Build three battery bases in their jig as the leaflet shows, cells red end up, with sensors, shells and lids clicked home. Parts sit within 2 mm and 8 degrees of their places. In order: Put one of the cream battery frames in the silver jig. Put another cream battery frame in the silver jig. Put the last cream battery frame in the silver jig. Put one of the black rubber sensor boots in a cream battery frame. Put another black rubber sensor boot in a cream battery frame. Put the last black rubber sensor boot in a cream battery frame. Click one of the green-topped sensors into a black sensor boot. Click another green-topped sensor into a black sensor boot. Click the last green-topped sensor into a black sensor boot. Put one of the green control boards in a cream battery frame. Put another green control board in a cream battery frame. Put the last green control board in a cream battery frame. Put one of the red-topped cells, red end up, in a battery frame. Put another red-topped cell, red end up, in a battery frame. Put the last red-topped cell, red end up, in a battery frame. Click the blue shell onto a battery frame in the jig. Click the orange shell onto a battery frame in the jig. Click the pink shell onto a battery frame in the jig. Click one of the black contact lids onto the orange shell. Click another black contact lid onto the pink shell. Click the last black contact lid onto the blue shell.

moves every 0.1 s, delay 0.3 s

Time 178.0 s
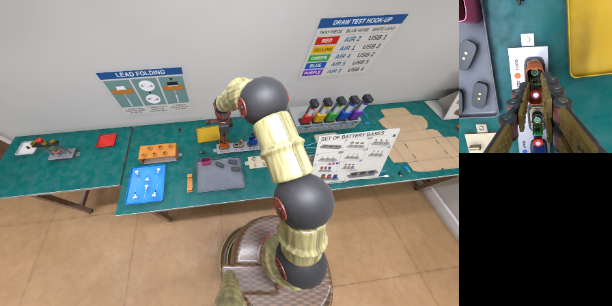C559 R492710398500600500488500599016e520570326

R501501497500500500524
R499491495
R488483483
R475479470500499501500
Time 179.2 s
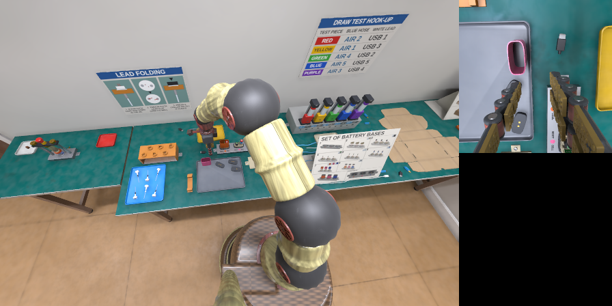C559 R471704374501600501485499599040e510561310

R501507499
hold
hold
hold
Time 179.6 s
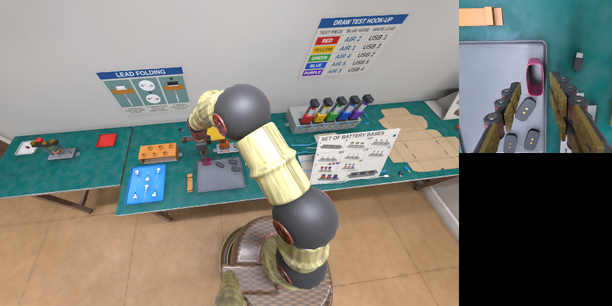C559 R466709369500600500484500599040e507563310

hold
hold
R501502498
R501505497
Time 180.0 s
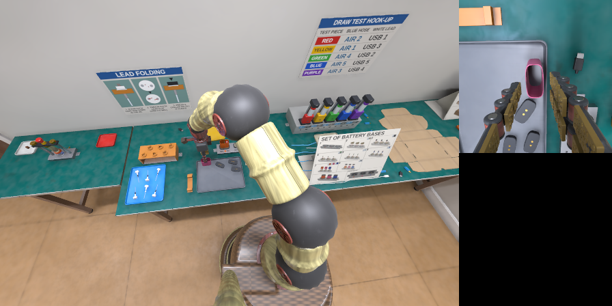C559 R466709369500600500484500599040e507563310

R501512497
R500516499
R501517499
R501512500
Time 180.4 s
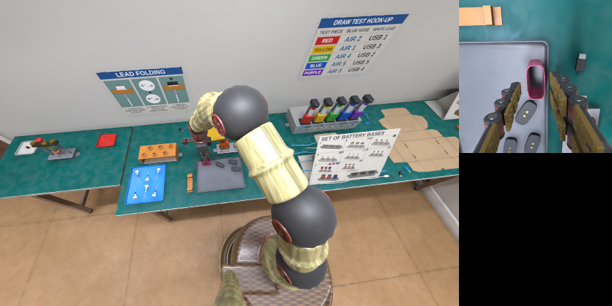C559 R466712369500600500484500599040e507564311

R501507499501501500500
R501503499
R501501498
hold
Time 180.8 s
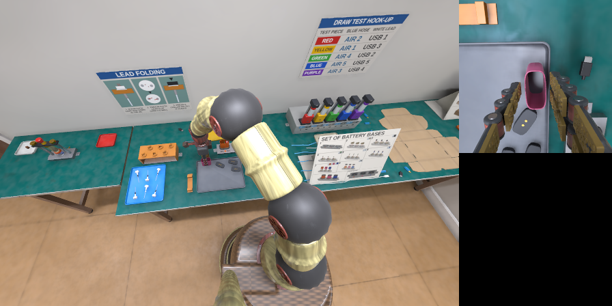C559 R466718368500600500485500599040e505568313

hold
R501498499500500500480
hold
hold
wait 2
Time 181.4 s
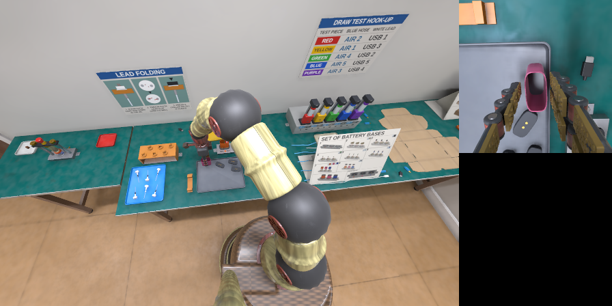C559 R466719368500600500485500599040e505568313

hold
hold
R501498500500500500492
hold
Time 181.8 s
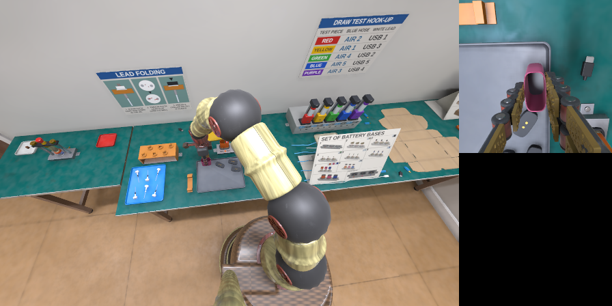C559 R466719368500600500485500599028e505568313

hold
hold
R501498498
hold
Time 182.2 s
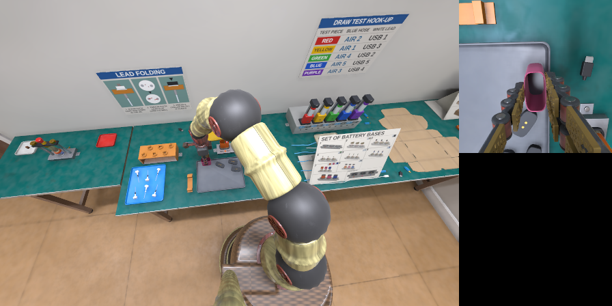C559 R466719369500600500485500599027e505569314

hold
hold
R501487500
R503474501
R510459506
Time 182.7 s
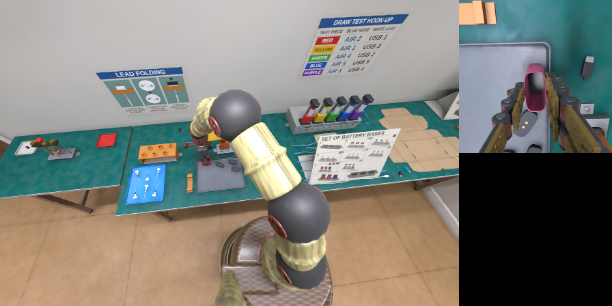C559 R466719368500600500485500599027e505568313

R521455510
R532458518
R541468525499501500500
R547479529
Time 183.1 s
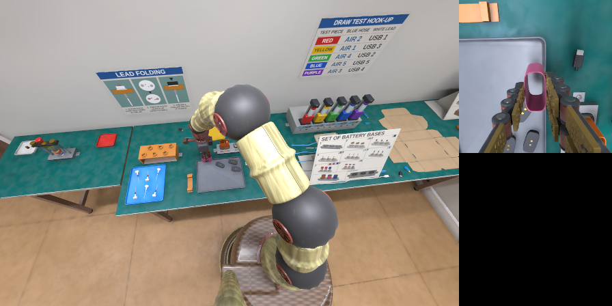C559 R470706371500600501485499599027e511560309

R549486531500501499500
R550492531501501499500
R550496530
R550498528
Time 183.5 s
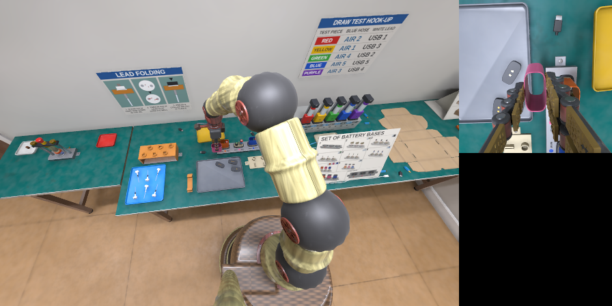C559 R487696382499600499486501599027e521557311

R547499527
R539503523500501499500
R528507517
R515511509
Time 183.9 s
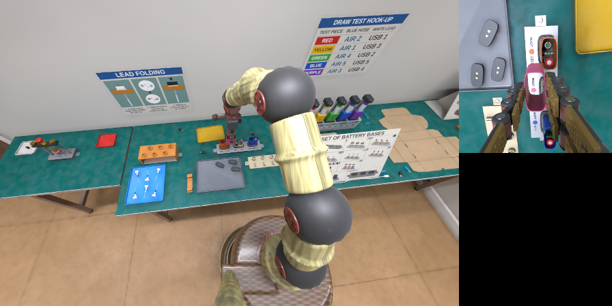C559 R507696395499600500487500599027e530558317

R506512502
R501508498
R500502498501500500500
R501498499
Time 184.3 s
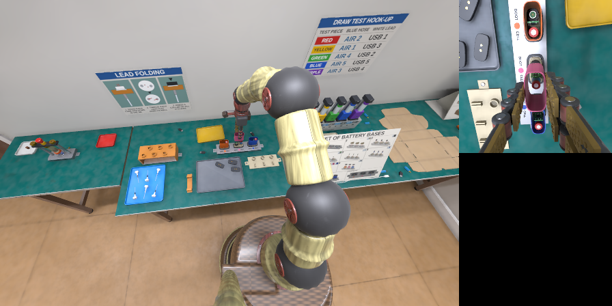C559 R514700399500600499488501599027e532562322

hold
hold
hold
R501500499
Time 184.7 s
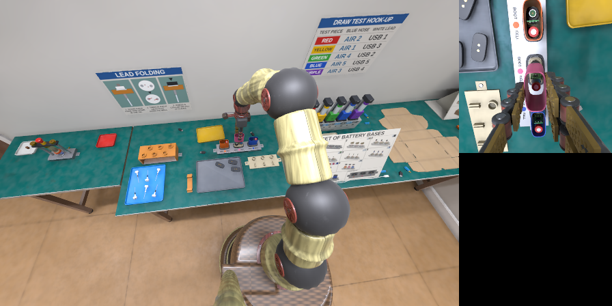C559 R514701399500600500488500599027e532563322

R501502499
R502507499
R501512499
R501515499
R501515499
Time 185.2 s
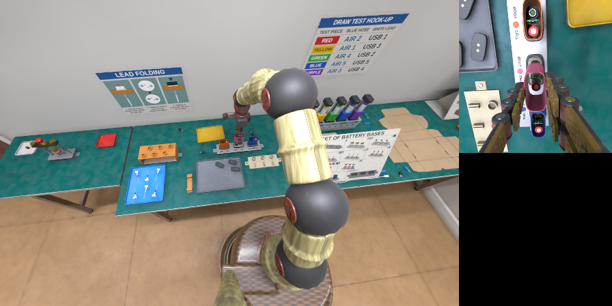C559 R514702400500600500488500599027e532564323

R501512499
R501508498
R501505499
R501506499
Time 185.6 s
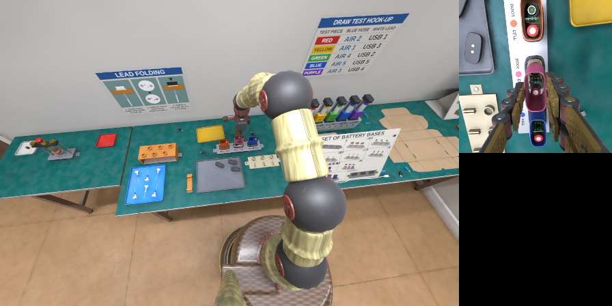C559 R515709399500600499488501599027e532567326

R501506499
R501506499
hold
R501500499
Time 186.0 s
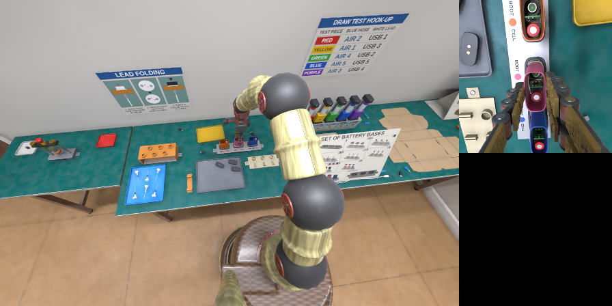C559 R515712399500600500488500599027e531569327

hold
hold
R501499499500500500510
R501499499500500500507
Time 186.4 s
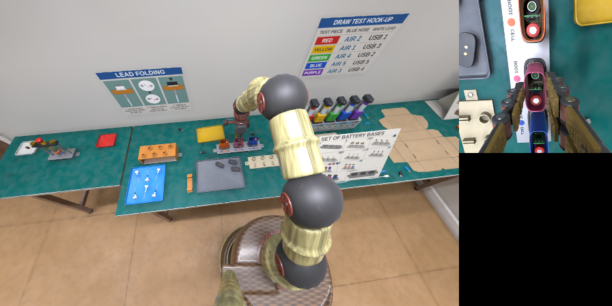C559 R514714400500600500488500599027e531570327

hold
hold
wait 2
R501495499
R501489499
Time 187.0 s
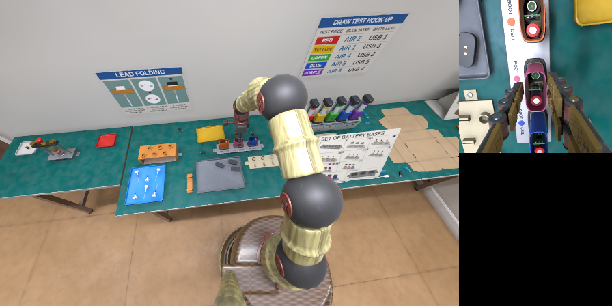C559 R515714399500600500488500599034e531570327

R501485499
R501483499
R501487499
hold
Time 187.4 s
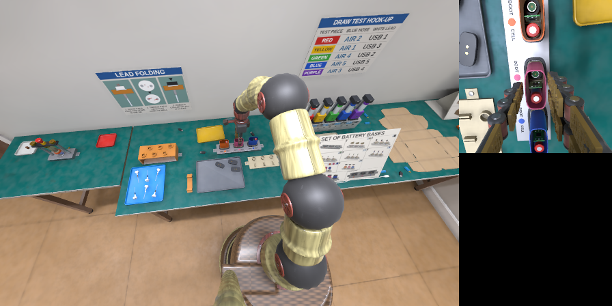C559 R515711399500600500488500599034e531568326

hold
R501499499500500500482
hold
hold
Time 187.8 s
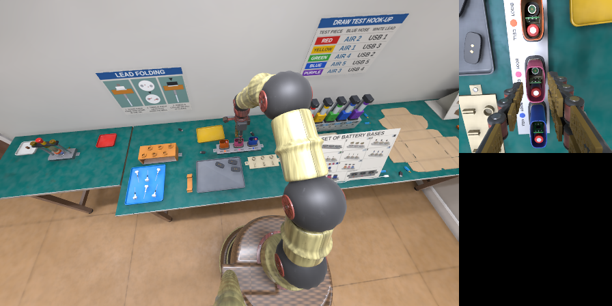C559 R515708400500600500488500599034e532566325

hold
hold
hold
hold
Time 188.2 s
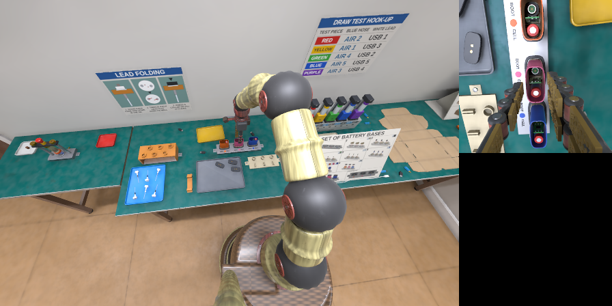C559 R515708400500600500488500599028e532566325

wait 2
R500500499
R501502499
R501503499
R501503499
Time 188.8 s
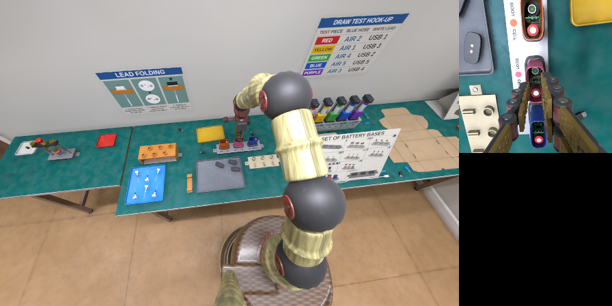C559 R514708400500600500488500599016e532566325

hold
hold
R501505499
R501509499
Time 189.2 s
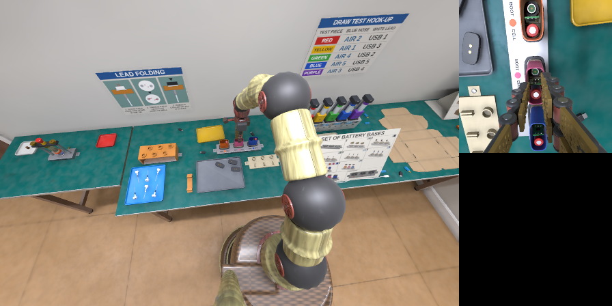C559 R514709400500600500488500599016e531567326

R501511498
R501513498
hold
hold
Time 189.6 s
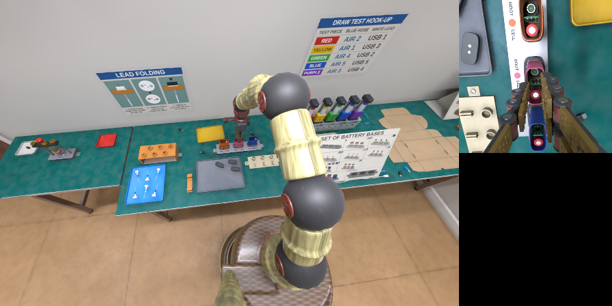C559 R514710401500600500488500599016e531568327

hold
R501502497
R500492495500498500524
R494484488500486500500
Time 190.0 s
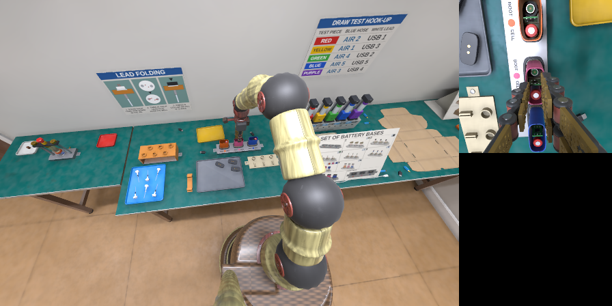C559 R514710402500600500488500599016e531569328

R487479480501473501500
R482484474501464501500
R482493474500459500500
R483499478499457499500
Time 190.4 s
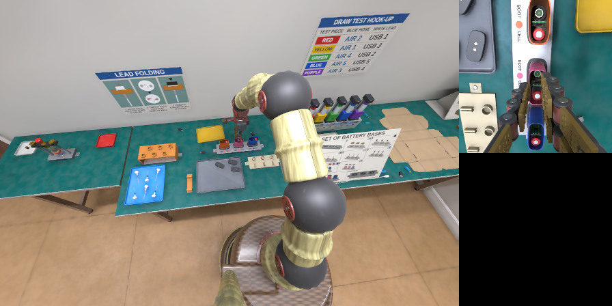C559 R512706396500600500470500595019e531563321

R484500480499457500500
R485498481500458500500
R486498480500458500500
R486497481500457500500
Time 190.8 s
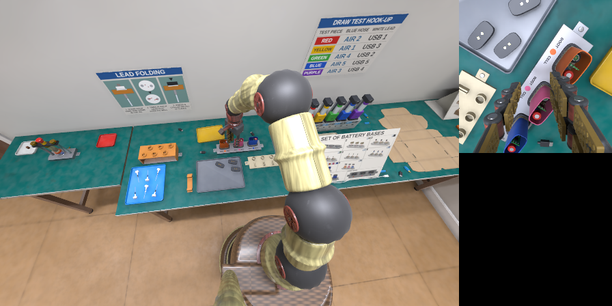C559 R504704387501600500421500562040e527560317

R486499480499457500500
R485500481499457500500
R485501481500458501500
R485502481500458501500
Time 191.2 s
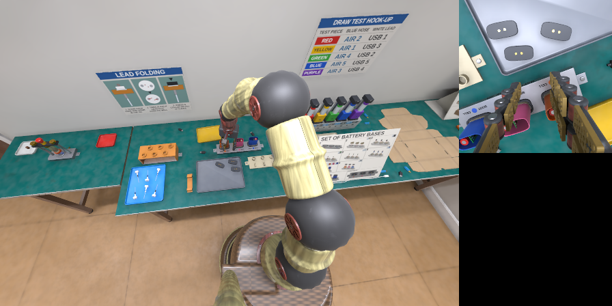C559 R498704380501600500400501505040e524558313

R485504480500458500500
R485509480500457500500
R486514480500459500500
R490520485500464500500
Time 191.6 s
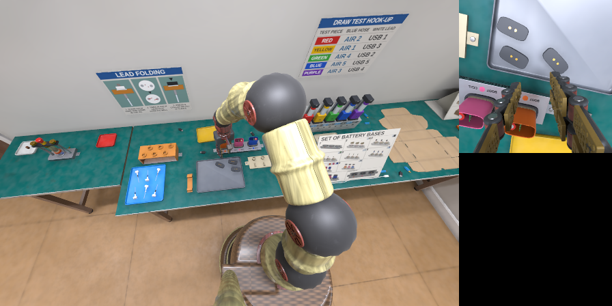C559 R492706372500600500415500447040e521557309

R494522491500472500500
R498520495500484501500
R500514498500494501500
R501506499
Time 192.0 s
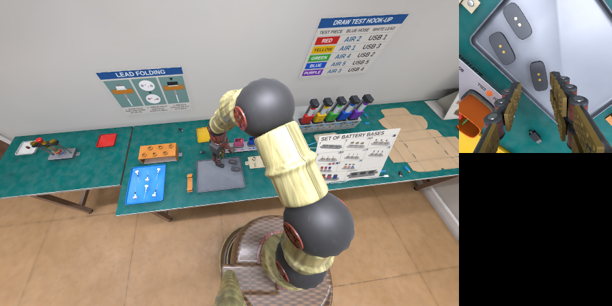C559 R487714366501600500452501412040e517561311

hold
hold
hold
hold
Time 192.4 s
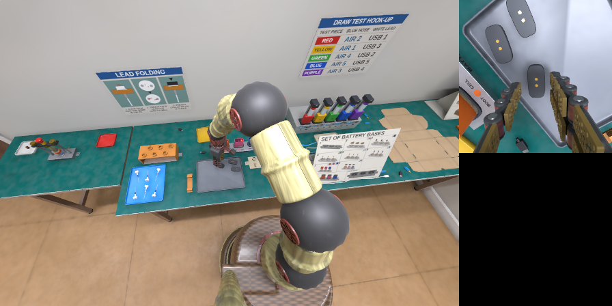C559 R487718366500600500457500410040e516563312

R500502499
R499507499
R499514498
R500518499
R501514499
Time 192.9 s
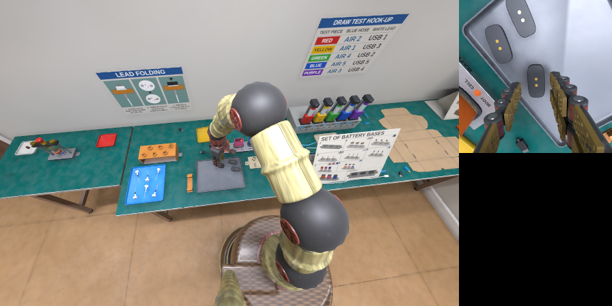C559 R487719366500600500457500410040e515564313

R501506499
R500500499
hold
R501498499
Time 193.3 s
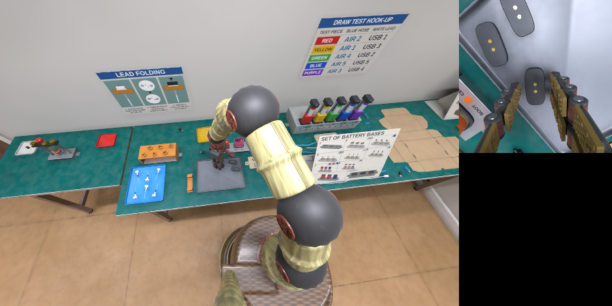C559 R486726366500600500457500410040e514568315

R501498499500500500480
hold
hold
hold
hold
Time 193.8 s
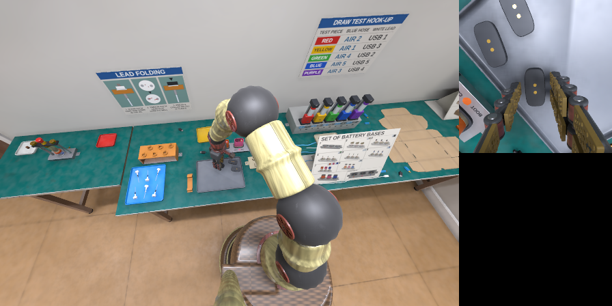C559 R486726366500600500457500410040e513568316

hold
hold
hold
R501498500500500500492
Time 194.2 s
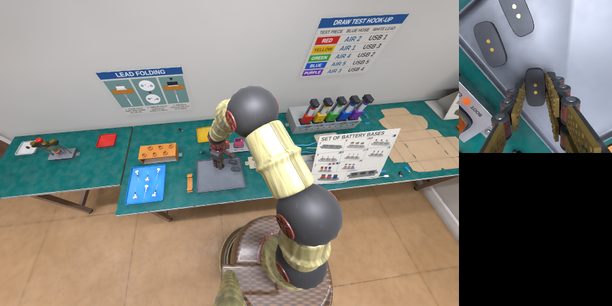C559 R486726366500600500457500410028e513568316

hold
hold
hold
hold
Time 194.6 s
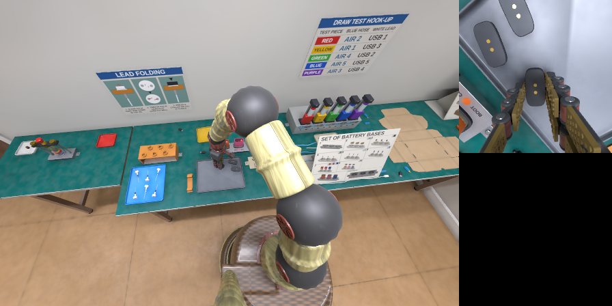C559 R486726366500600500457500410027e513568316

hold
R501488498
R501477499500499500500
R501462502500495500500
R503455506500489500500
R504451517500484500500
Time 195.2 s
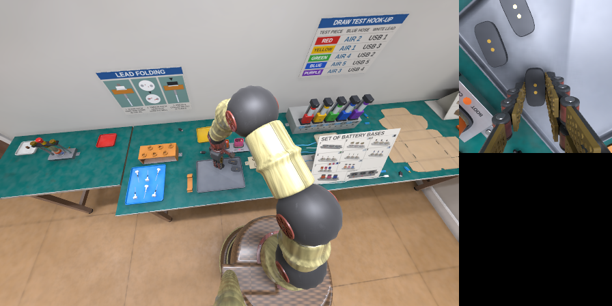C559 R486723365500600500457500410027e515565313

R506455527500480500500
R508464538500478500500
R509474544500478499500
R510484546500480499500
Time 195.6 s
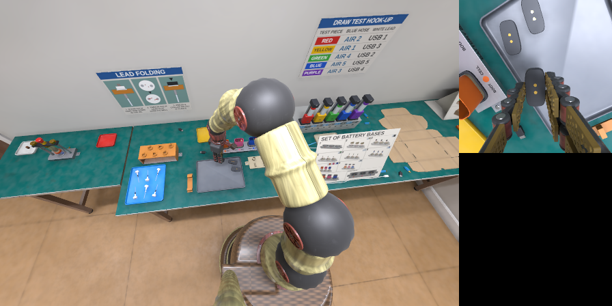C559 R487706371500600500473500404027e519557309

R509491544500483500500
R508500534501488500500
R506507523501492500500
R504511511
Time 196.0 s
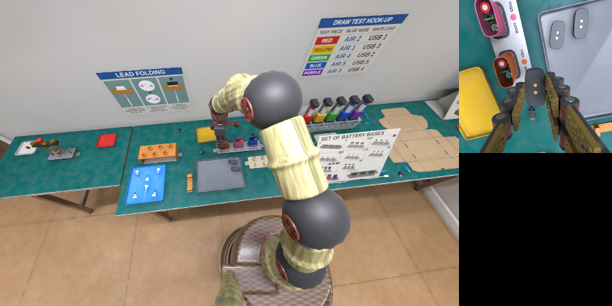C559 R490697388500600499502499400027e522560316

R502510503
R501506499
hold
hold
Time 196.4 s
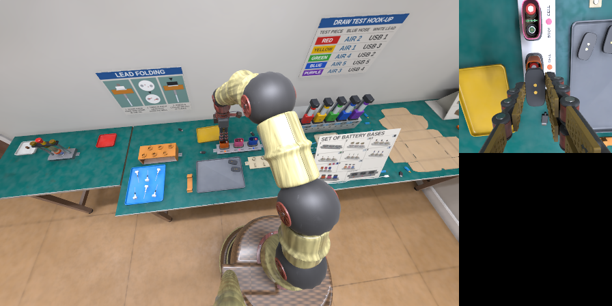C559 R492700397500600499512499401027e521565321

hold
R501500499500499500500
R502502499
R502505498
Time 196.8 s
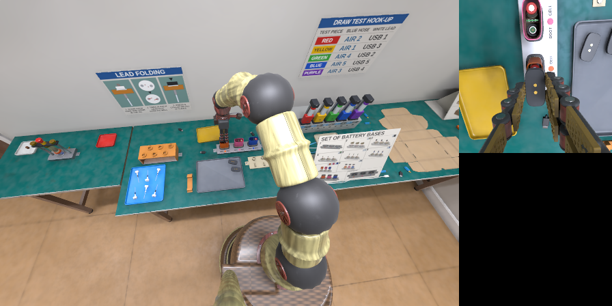C559 R492702397500600500512500401027e521565321

R501508499
R501510499
R501510499
R501507499
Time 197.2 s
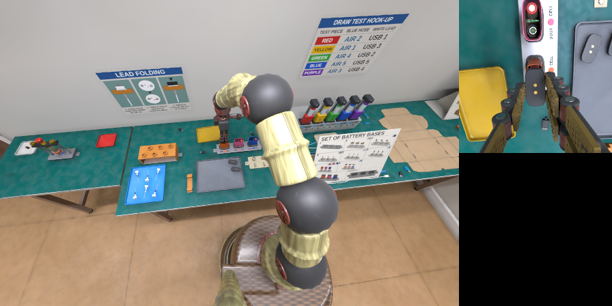C559 R492704397500600500513500401027e521566322

R501504498
R501502499
R501502498
hold
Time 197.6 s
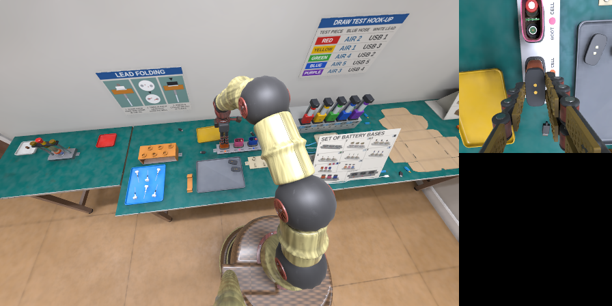C559 R492708397500600500513500401027e520568323

R501499499
hold
hold
R501499499500499500510
R501499499500499500507
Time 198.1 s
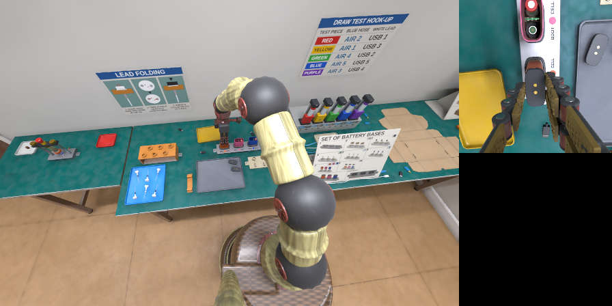C559 R492709397500600500513500401027e520569324

hold
hold
Re497500505
hold
R501495499
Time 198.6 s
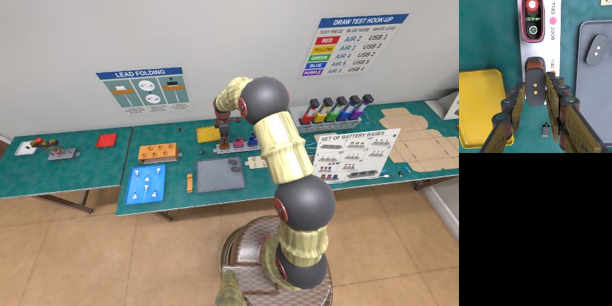C559 R492709397500600500514500401031e520569324

R501490499
R501488499500500500482
hold
hold
